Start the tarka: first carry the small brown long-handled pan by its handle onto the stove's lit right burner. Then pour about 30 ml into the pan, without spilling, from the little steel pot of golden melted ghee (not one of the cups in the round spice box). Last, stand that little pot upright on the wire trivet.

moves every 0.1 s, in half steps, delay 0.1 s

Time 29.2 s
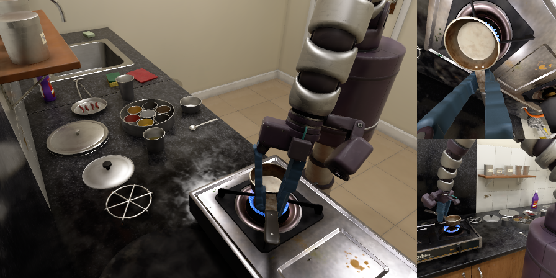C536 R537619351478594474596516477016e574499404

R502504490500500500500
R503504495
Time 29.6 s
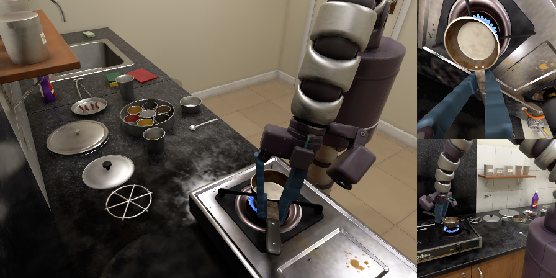C536 R537621348478594474596516477016e575502401

hold
R501496504500500500530
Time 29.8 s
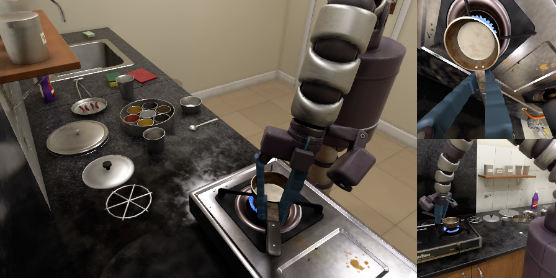C536 R537622348478594474596516477016e575502401

hold
hold
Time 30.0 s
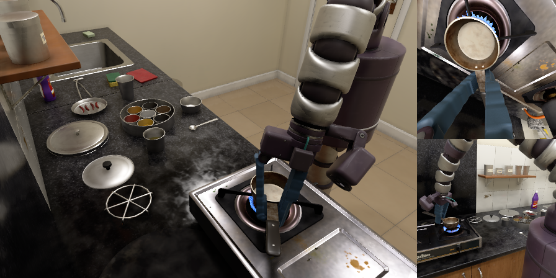C536 R537622348478594473596516477021e574502401

hold
hold
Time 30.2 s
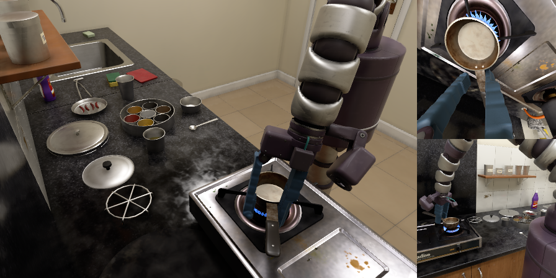C536 R537622348478594474596516477046e575502401

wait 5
R509488506500500500506
R515474506500500500512
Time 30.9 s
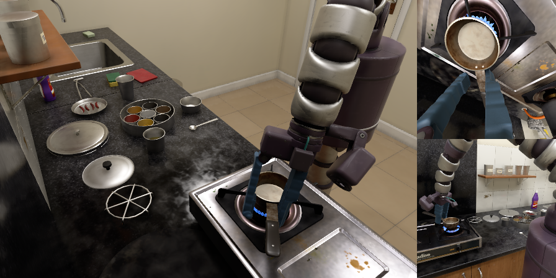C536 R537622348478594474596516477046e575502401

R512442501496500501500e521460514
R504416501491500502506
